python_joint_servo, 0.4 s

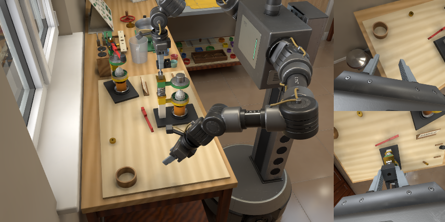R joints 127 -8 -118 75 -68 44 -8, 537 17 331, 0 0 -100, 2 -100 0, 33. L joints 109 69 -122 105 -39 3 -89, 568 414 167, 47 -33 -82, -57 -82 0, 55. Torso joints 719. Base. Camera 701 1213 1046, -12 -76 -63, -99 17 -2
right.servo_j([2.221, -0.145, -2.053, 1.306, -1.183, 0.771, -0.148])
right.gripper.move(0.033)
left.servo_j([1.909, 1.201, -2.137, 1.832, -0.688, 0.046, -1.549])
left.gripper.move(0.055)
torso.move(0.719)
base.move(0.000, 0.000, 0.000)

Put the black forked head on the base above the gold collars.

right.servo_j([2.199, -0.142, -2.052, 1.321, -1.175, 0.738, -0.134])
right.gripper.move(0.023)
left.servo_j([1.908, 1.200, -2.137, 1.831, -0.688, 0.046, -1.549])
